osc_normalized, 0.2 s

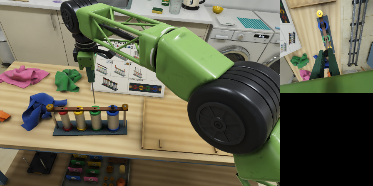R 1026 324 298, -1 -2 -100, -93 37 0, 12. Base. Camera 473 441 760, 63 -37 -68, -45 -89 8

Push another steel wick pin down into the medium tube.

[0.009, 0.010, -0.089, 0.010, 0.007, -0.006, 1.00, 0.000, 0.000, 0.000]
